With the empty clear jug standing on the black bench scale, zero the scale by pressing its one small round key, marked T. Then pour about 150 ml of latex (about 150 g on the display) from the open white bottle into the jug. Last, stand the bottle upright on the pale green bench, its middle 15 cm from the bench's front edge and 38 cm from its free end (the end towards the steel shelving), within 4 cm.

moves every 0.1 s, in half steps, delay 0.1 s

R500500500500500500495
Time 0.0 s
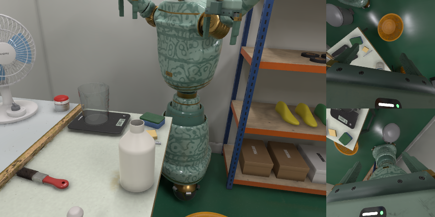C525 R464525536500600500440500580110e437482602 L550535454500600501560501420110e609475497

R502506496498498500500 L505506490498504498500e507512489
R503518488496496502488 L512516473492508497500e516534475
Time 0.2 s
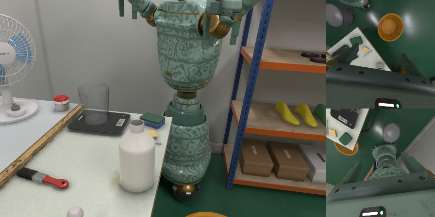C525 R464525536500600500440500580105e437482602 L550535454500600501559501420110e609475497

R504534474494492506500 L520530444484516495500e521552462
R505552460491488509486 L530546418477524492500e523562456
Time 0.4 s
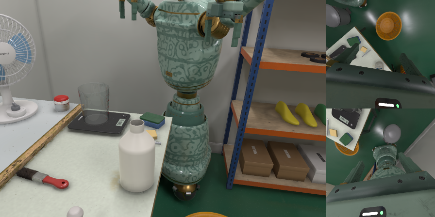C525 R464528534499600499439501579093e437483601 L552537450501600497556497417110e610479494

R507564449489484511500 L535558399473532488500
R506570445487482511486 L537564391469536484500
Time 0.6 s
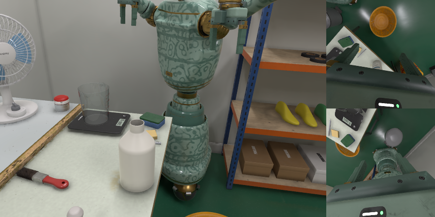C525 R465534529496600495435501576079e436485598 L555542441503599488547488413110e613485490

R506574443485482511500 L533566394467540482500
R506574445485482511486 L525564400468542478500
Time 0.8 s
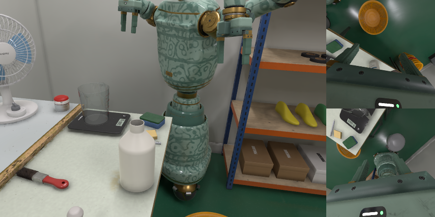C525 R466542523492599490430502571065e436489594 L559549429507597476534475409110e614493485

R506572445485482511500 L518562409470542476500
R506572443485482511486 L510560417470542476500
